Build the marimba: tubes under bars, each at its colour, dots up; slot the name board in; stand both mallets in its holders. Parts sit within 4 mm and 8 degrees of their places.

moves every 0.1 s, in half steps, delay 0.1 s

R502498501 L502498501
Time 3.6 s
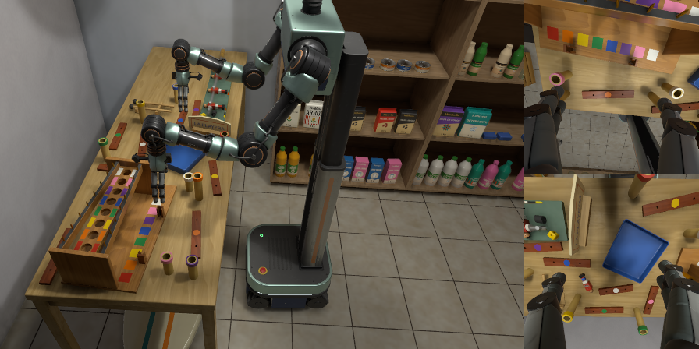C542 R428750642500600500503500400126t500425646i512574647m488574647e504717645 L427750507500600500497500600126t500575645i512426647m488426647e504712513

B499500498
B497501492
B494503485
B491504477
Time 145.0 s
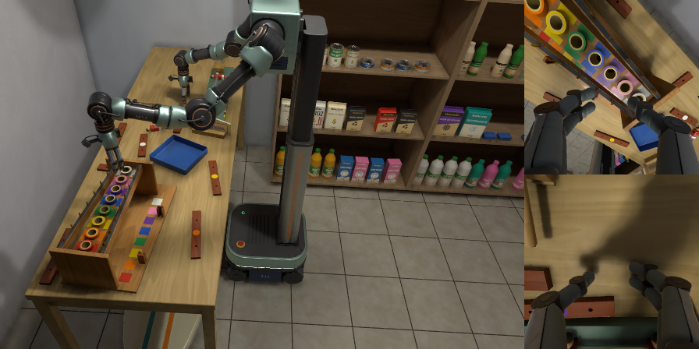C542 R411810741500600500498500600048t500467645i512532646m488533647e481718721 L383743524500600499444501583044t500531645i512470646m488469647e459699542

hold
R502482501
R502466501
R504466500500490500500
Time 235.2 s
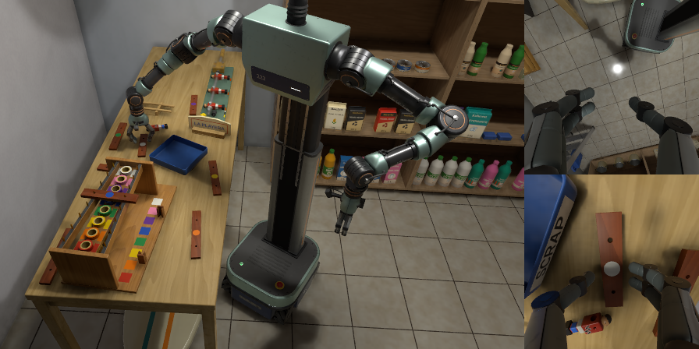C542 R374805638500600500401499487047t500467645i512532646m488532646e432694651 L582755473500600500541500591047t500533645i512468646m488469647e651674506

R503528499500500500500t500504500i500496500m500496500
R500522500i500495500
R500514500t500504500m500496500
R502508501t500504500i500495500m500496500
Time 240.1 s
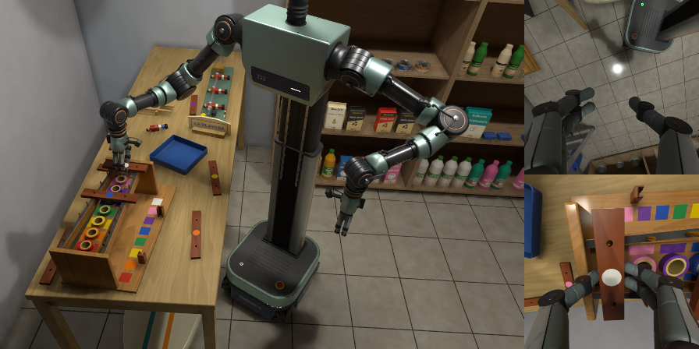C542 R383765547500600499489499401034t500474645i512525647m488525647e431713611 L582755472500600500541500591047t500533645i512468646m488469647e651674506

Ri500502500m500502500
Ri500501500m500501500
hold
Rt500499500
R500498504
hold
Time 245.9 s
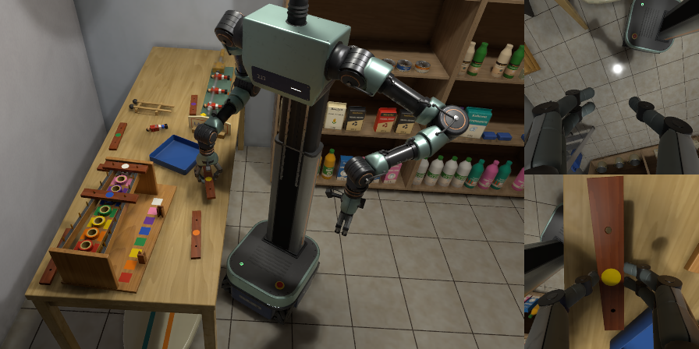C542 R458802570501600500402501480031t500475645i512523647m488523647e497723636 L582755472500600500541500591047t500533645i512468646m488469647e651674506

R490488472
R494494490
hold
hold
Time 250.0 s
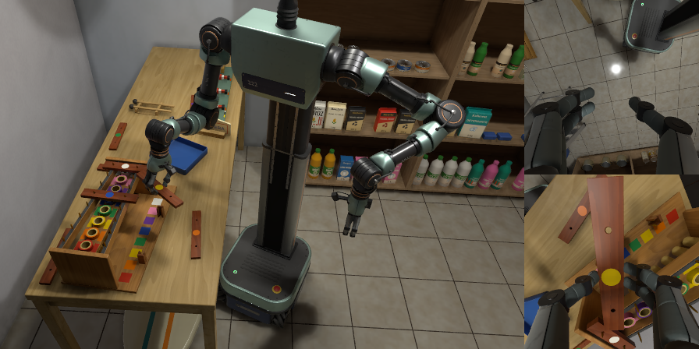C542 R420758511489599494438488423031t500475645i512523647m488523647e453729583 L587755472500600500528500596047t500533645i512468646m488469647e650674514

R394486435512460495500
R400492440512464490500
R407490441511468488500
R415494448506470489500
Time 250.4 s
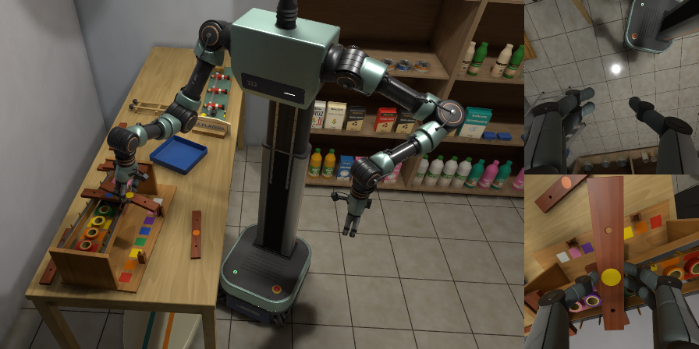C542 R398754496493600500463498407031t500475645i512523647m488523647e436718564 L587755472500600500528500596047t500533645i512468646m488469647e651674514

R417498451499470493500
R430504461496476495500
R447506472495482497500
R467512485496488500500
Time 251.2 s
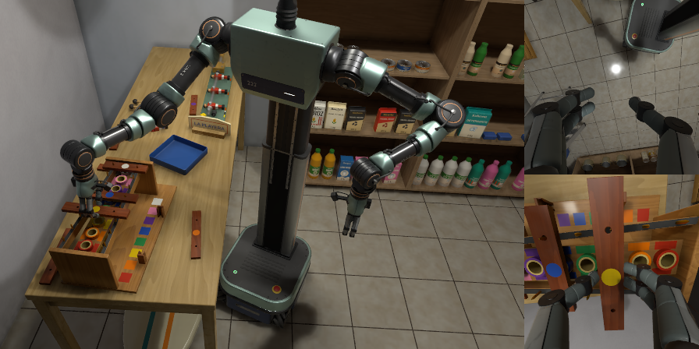C542 R376758482500600500489500401031t500475645i512523647m488523647e423699546 L587755472500600500528500596047t500533645i512468646m488469647e651674514

hold
R501498503
hold
hold
hold
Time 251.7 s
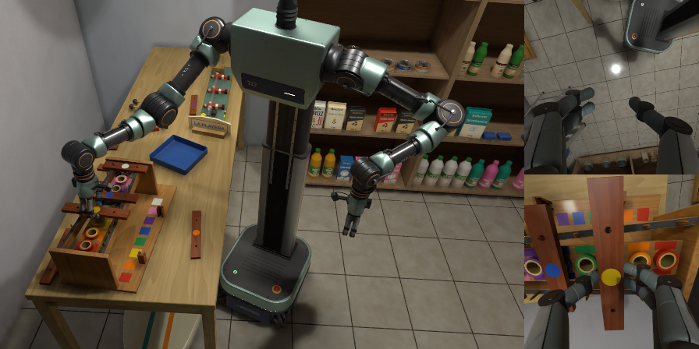C542 R376758482500600500489500401031t500475645i512523647m488523647e424700546 L587755472500600500528500596047t500533645i512468646m488469647e651674514

hold
hold
R501496503
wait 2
R500504500
R498512499
R500518500
R501520503
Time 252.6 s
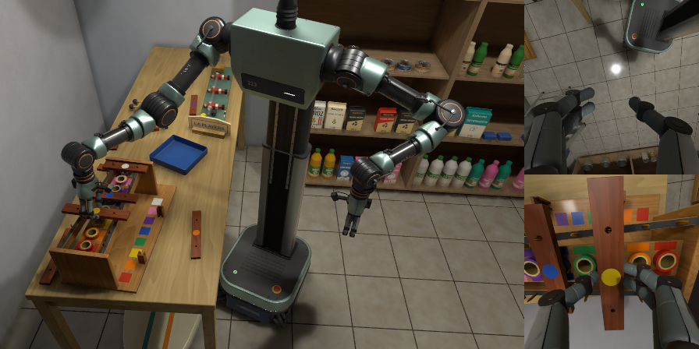C542 R376759482500600500489500401031t500475645i512523647m488523647e424699546 L587755472500600500528500596047t500533645i512468646m488469647e651674514

R500522504
R500524504t500511497i500492498m500492498
R501516503t500504499i500497499m500497499
R501506503t500499500i500501500m500501500
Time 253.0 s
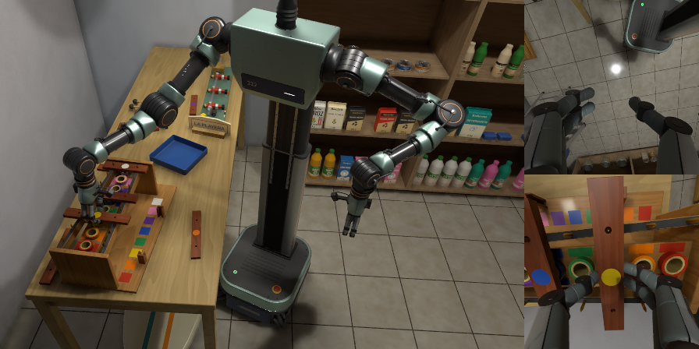C542 R376765482500600500489500401031t500475645i512523647m488523647e424699545 L587755472500600500528500596047t500533645i512468646m488469647e651674514

Rt500498500i500502500m500502500
Rt500497500i500503500m500503500
hold
hold
R500482504t500500499i500501500m500501500
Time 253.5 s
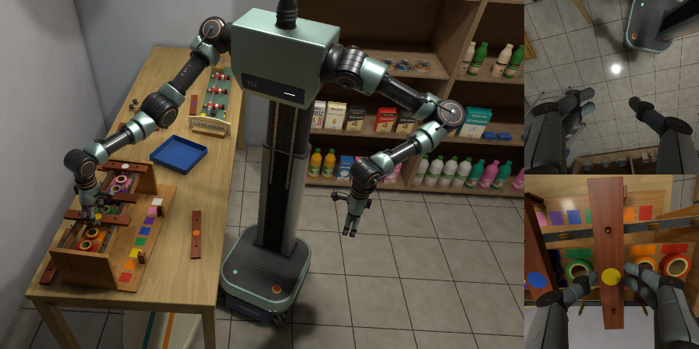C542 R376766482500600500489500401037t500472646i512526647m488526647e424699545 L587755472500600500528500596047t500533645i512468646m488469647e651674514

R497464505498500499500t500501500
R494460511
R492464523t500496501i500505500m500505500
R482474551t500495500
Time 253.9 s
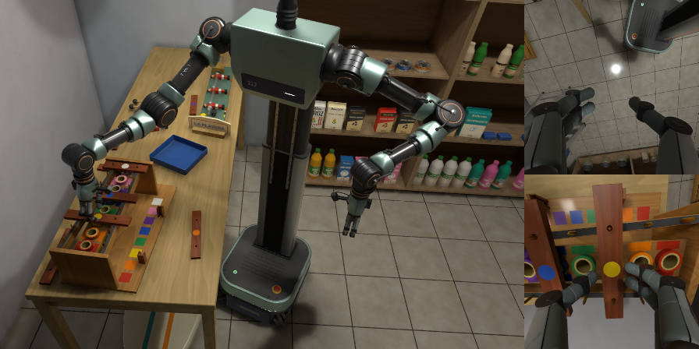C542 R375760482500600499489499401038t500472645i512527647m488527647e423699547 L587755472500600500528500596047t500533645i512468646m488469647e651674514

R468482581499500497500
R462488602497498496500
R457490615496496495500
R454496621
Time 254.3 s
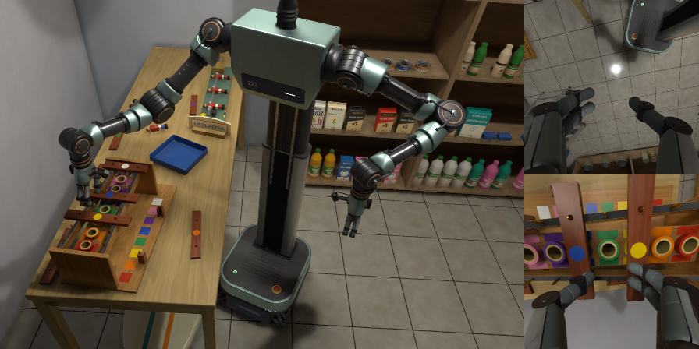C542 R369756498501600498489499401047t500467645i512531647m488531647e418704561 L587755472500600500528500596047t500533645i512468646m488469647e651674514

R452502620497498496500
R454512616497500496500
R457522615499504497500
R463534612
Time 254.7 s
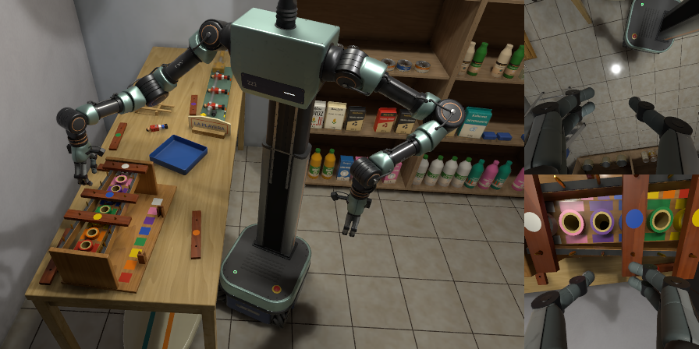C542 R360756520503600496491497400048t500467645i512532647m488532647e409702586 L587755472500600500528500596047t500533645i512468646m488469647e651674514

R469544613500504500500
R477552610500506500500
R486556608500506500500
R494564610500506500500
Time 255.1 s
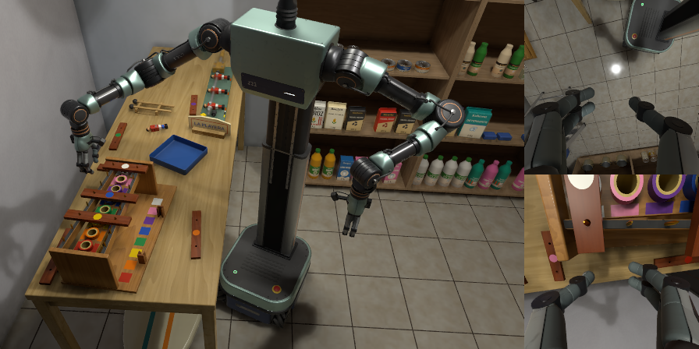C542 R352766547504600496487497401048t500467645i512532647m488532647e405696605 L587755472500600500528500596047t500533645i512468646m488469647e651674514

R499566608
R507566601502502501500
R513568600
R519572601503498504500
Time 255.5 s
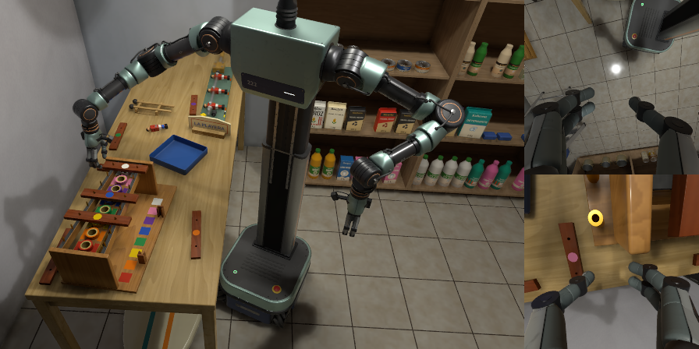C542 R351780570504600496484497401048t500467645i512532647m488532647e407691618 L587755472500600500528500596047t500533645i512468646m488469647e650674514

R520572594503496506500
R517566575504496505500
R512562554504496502500
R506548528
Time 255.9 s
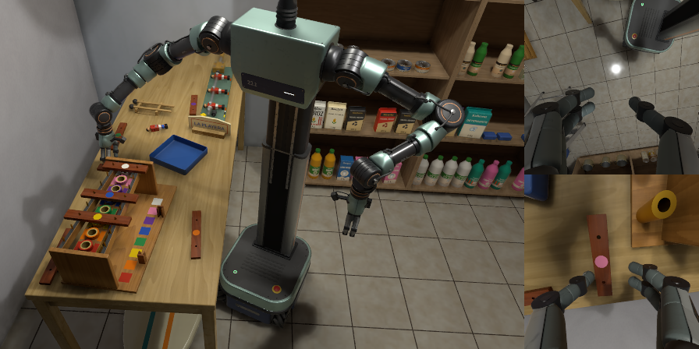C542 R355796590501600499486499401048t500467645i512532647m488532647e411694624 L587755472500600500528500596047t500533645i512468646m488469647e650674514

R503534511
R500514500
R500504500
hold
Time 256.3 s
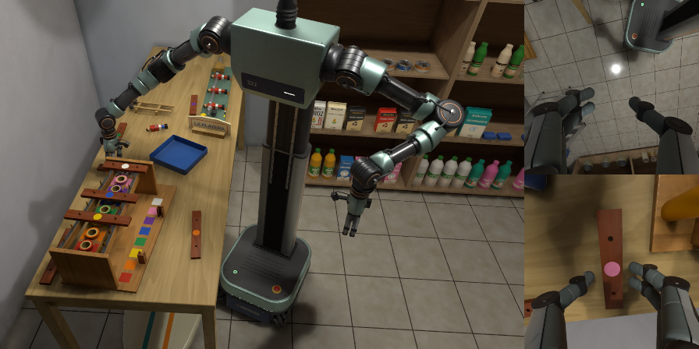C542 R355804593501600499487500401048t500467645i512532647m488532647e414700620 L587755472500600500528500596047t500533645i512468646m488469647e650674514

hold
R502516501501500503500
R501532503t500504500i500495500m500495500
R502530501t500505500
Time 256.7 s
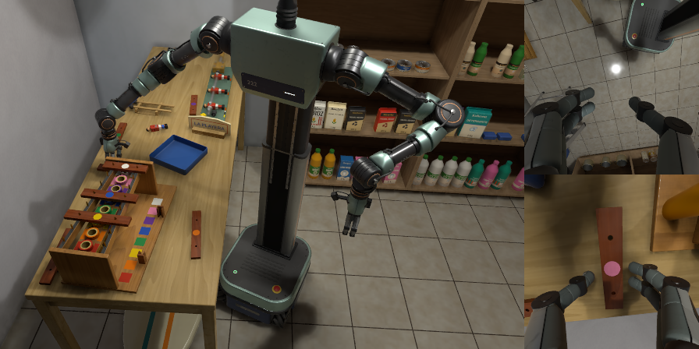C542 R355806594500600500487500401048t500467645i512532647m488532647e415701619 L587755472500600500528500596047t500533645i512468646m488469647e650674514

R502522501t500505500i500494500m500494500
R502512501t500505500i500494500m500494500
R502506501t500505500i500494500m500494500
Rt500505500i500494500m500494500
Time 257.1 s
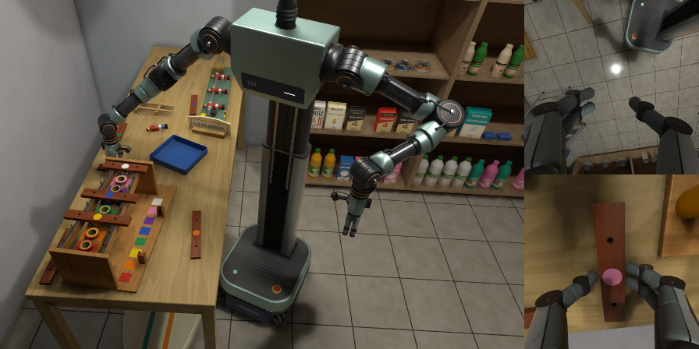C542 R355811593500600500487500401036t500472645i512526647m488526647e416705614 L587755472500600500528500596047t500533645i512468646m488469647e650674514

Rt500499500i500494500m500499500
Rt500505499i500496499m500496499
Rt500511496i500492497m500492497
Rt500516494i500490496m500489496
Rt500515495i500489497
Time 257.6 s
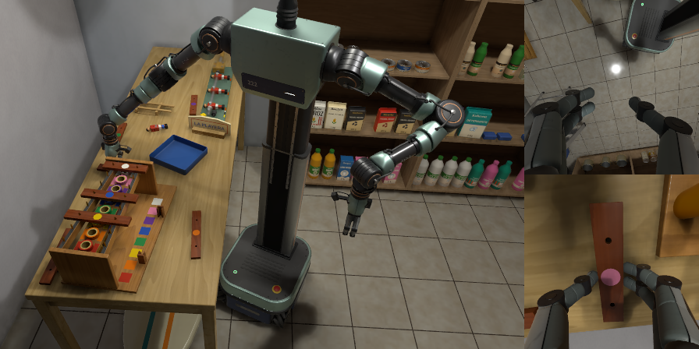C542 R355811593499600500487500401032t500474646i512523647m488523647e416705613 L587755472500600500528500596047t500533645i512468646m488469647e650674514

R502498505i500489497m500489497
R502486505
R500468504
R502434496501498498500
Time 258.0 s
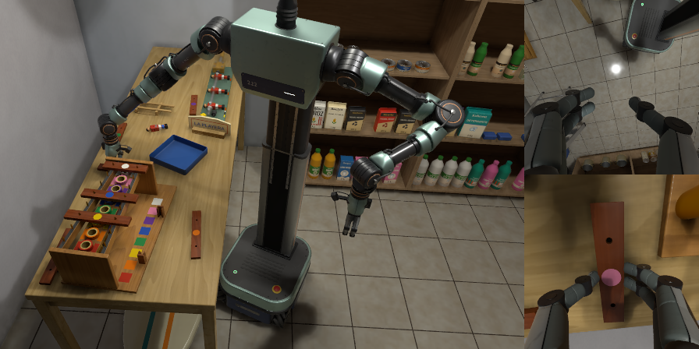C542 R356811594499600500487500401031t500475645i512523646m488523646e416704615 L587755472500600500528500596047t500533645i512468646m488469647e650674514

R509404487501498494500
R518388475504496488500
R522382467508494486500
R522380459511492483500
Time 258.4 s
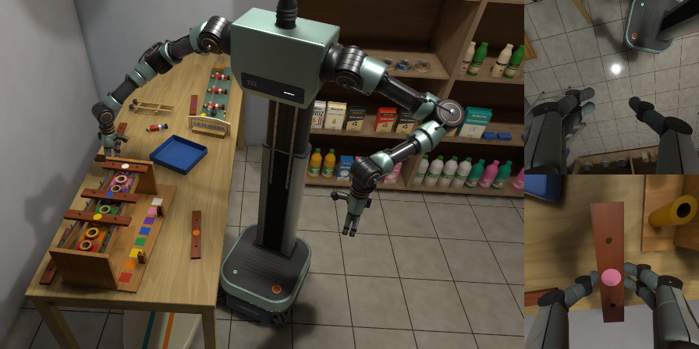C542 R357793591503600502489502401031t500475645i512523646m488523646e410690626 L587755472500600500528500596047t500533645i512468646m488469647e650674514

R520382454515494481500
R521388443516496483500
R524396434513498489500
R532416419
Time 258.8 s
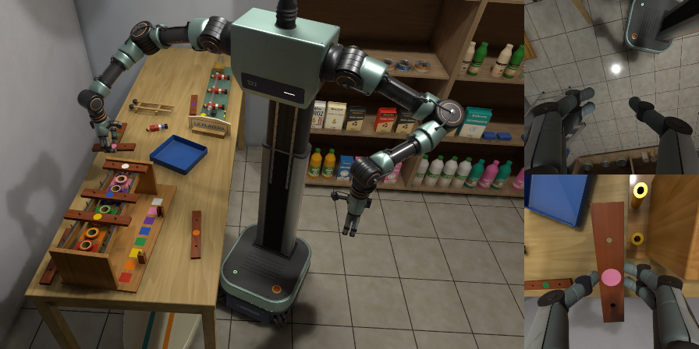C542 R362768581514598512495513401031t500475645i512523646m488523646e400671624 L587755472500600500528500596047t500533645i512468646m488469647e650674514

R539436405500500500500
R546462397495500509500
R551480391490502515500
R551496396486504518500
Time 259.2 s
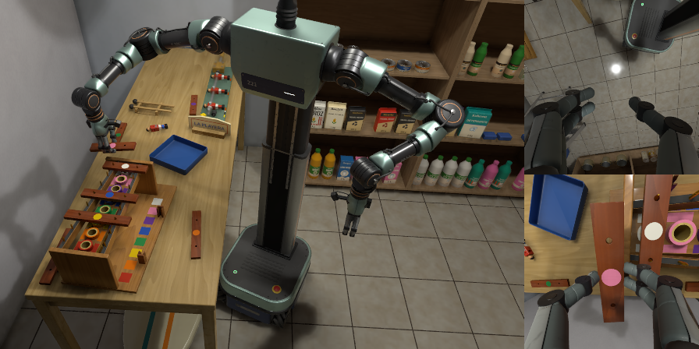C542 R369755561514598514495515401031t500475645i512523646m488523646e401678619 L587755472500600500528500596047t500533645i512468646m488469647e650674514

R549504404484506517500
R542508421486506513500
R531510442488504510500
R520514467493502505500
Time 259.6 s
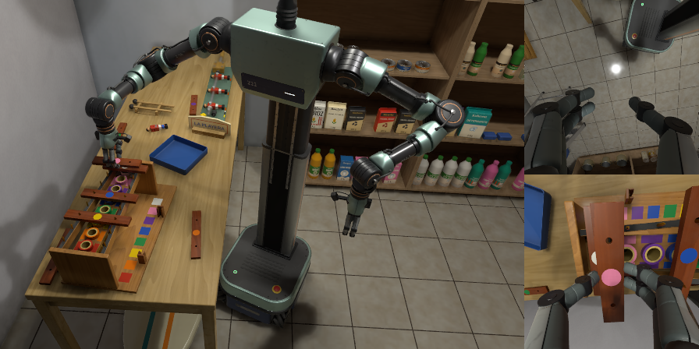C542 R379755539502600504490504401031t500475645i512523646m488523646e408697611 L587755472500600500528500596047t500533645i512468646m488469647e650674514

R507518490
R502514501
hold
hold
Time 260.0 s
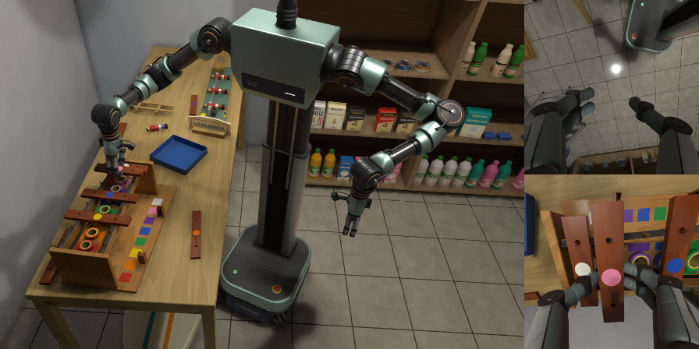C542 R382758534500600501489501401031t500475645i512523646m488523646e412703608 L587755472500600500528500596047t500533645i512468646m488469647e650674514

hold
R502498501
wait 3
R500502500497500501500
R500506500495500502500
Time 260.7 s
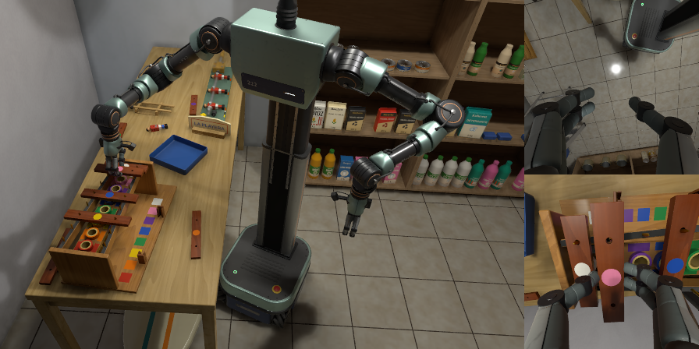C542 R381759534500600501489501401031t500475645i512523646m488523646e412703608 L587755472500600500528500596047t500533645i512468646m488469647e650674514

R502512501
R502518501
R500524500
R502524501t500510498i500491498m500491498
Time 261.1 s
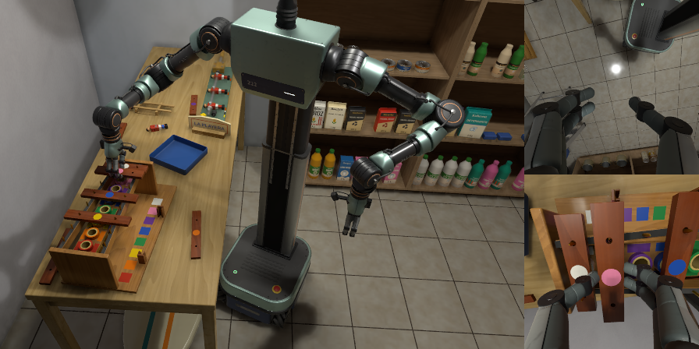C542 R381762534499600499489499401031t500475645i512523646m488523646e413704608 L587755472500600500528500596047t500533645i512468646m488469647e650674514

R501516503t500503499i500497499m500497499
R501506503t500499500i500501500m500501500
Rt500498500i500502500m500502500
Ri500502500m500502500
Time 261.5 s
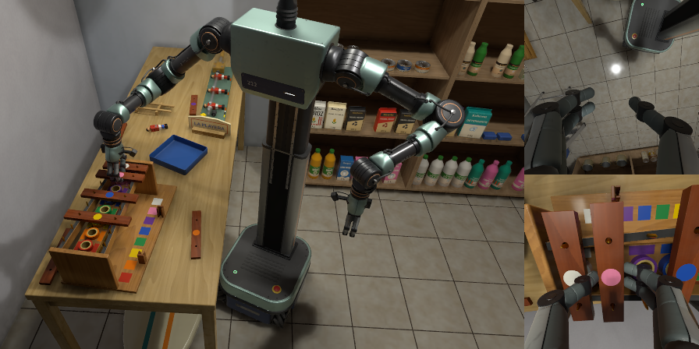C542 R381766534499600499489499401033t500474645i512524647m488524647e415706608 L587755472500600500528500596047t500533645i512468646m488469647e650674514

hold
Ri500501500
R501496503t500499500
R504480502t500498500
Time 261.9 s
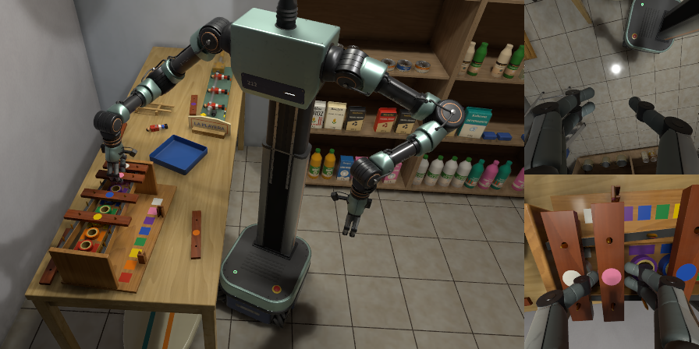C542 R381766534499600499489498401036t500473645i512526647m488526647e415706608 L587755472500600500528500596047t500533645i512468646m488469647e650674514

R501462503502500501500
R493454505502506501500t500500499i500501500m500501500
R481456510502514501500t500497500i500504500m500505500
R457466518505532498500t500496500i500506500m500506500
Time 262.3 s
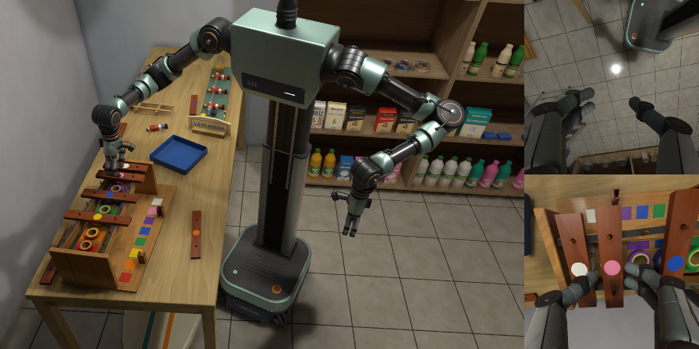C542 R380758534499600499486499401037t500472645i512526647m488526647e412702608 L587755472500600500528500596047t500533645i512468646m488469647e650674514

R431474527508550498500t500495501i500505500
R416482535508564498500
R408488541507570499500
R406490545504572500500
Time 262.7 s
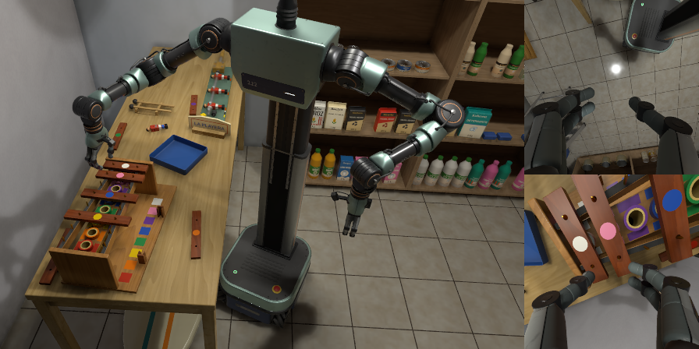C542 R365753541501600505448505414047t500467646i512532647m488532647e406696606 L587755472500600500528500596047t500533645i512468646m488469647e650674514

R408488546504572500500
R410488545504572502500
R412490546500572504500
R417490546498570508500
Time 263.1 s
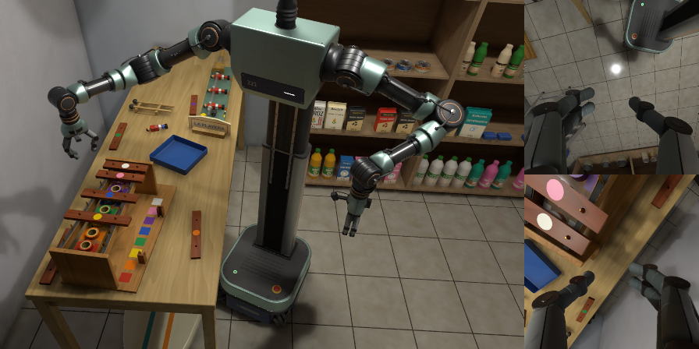C542 R344751550505600506411507455048t500467646i512532647m488532647e402691600 L587755472500600500528500596047t500533645i512468646m488469647e650674514

R421488546498568508500
R432488543496560507500
R444490536495550509500
R464492526498534508500
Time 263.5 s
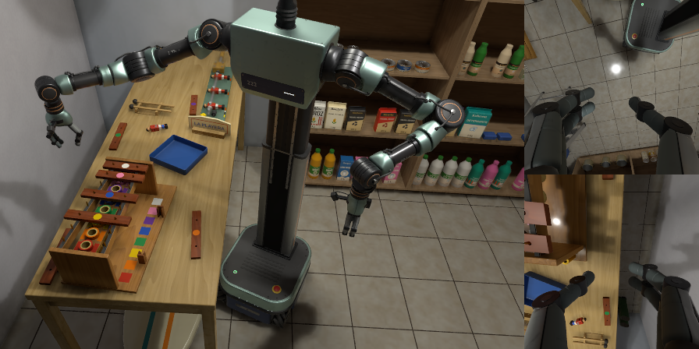C542 R328750560503600501400503501048t500467646i512532647m488532647e398686594 L587755472500600500528500596047t500533645i512468646m488469647e651674514

R477494517497522505500
R491496509498512504500
hold
hold
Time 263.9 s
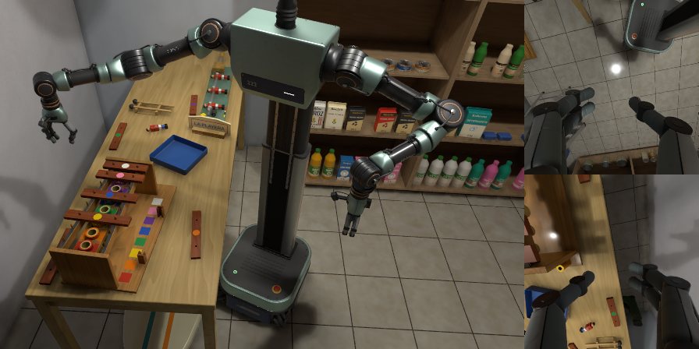C542 R323749562500600499401500516048t500467646i512532647m488532647e397683593 L587755472500600500528500596047t500533645i512468646m488469647e651674514

B501500500
B507502502
B517506506
B530511510
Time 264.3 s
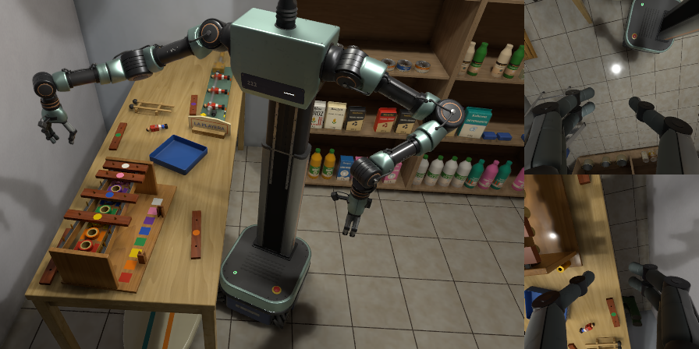C542 R323749561499600499401499516048t500467646i512532647m488532647e397684592 L587755471500600500528500596047t500533645i512468646m488469647e650674513

B541515513
B551518516
B556520518
B558520519
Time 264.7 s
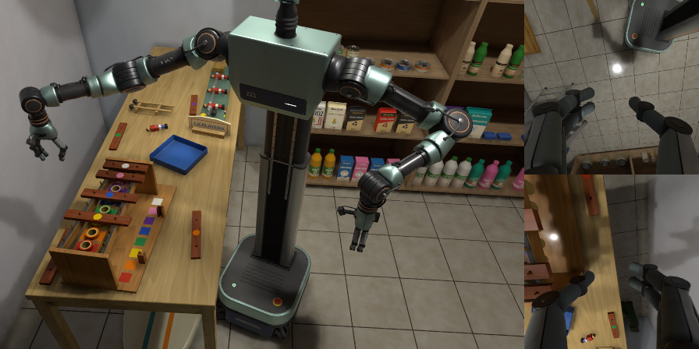C542 R323749531499600499401499512048t500467646i512532647m488532647e395684569 L590755453500600500524500597047t500533645i512468646m488469647e652674501

B557520519
R502496510 B555520518
B550518516
B542515514
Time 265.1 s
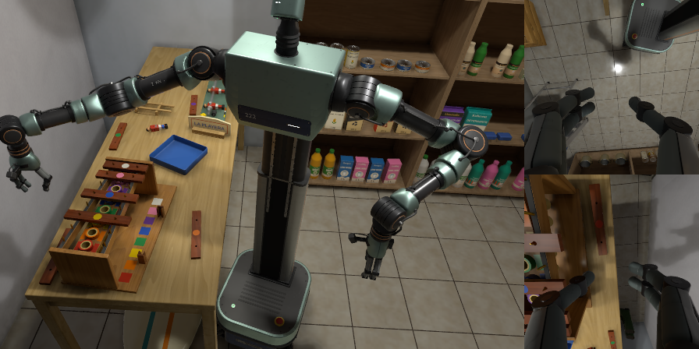C542 R324749497500600500400500507048t500467646i512532647m488532647e394684536 L594755432500600500519500598047t500533645i512468646m488469647e654674481

B530511510
B518507506
hold
hold
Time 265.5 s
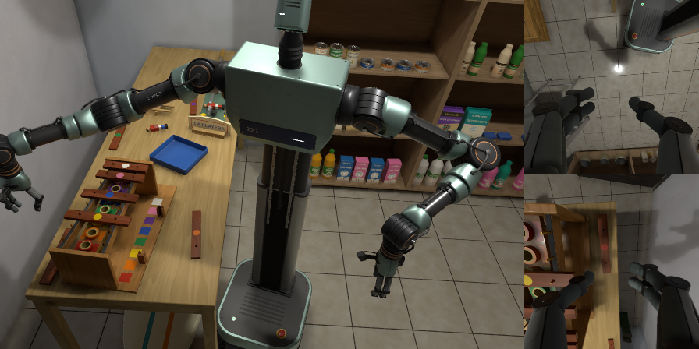C542 R326749474499600500400499503048t500467646i512532647m488532647e395684516 L598756418500600501516500599047t500533645i512468646m488469647e657673469

hold
hold
hold
hold
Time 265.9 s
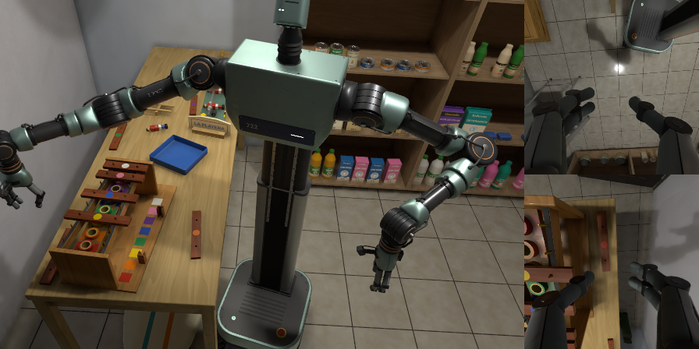C542 R325749478499600499400500503048t500467646i512532647m488532647e395683516 L598755421500600500516500599047t500533645i512468646m488469647e656674470

hold
hold
hold
hold
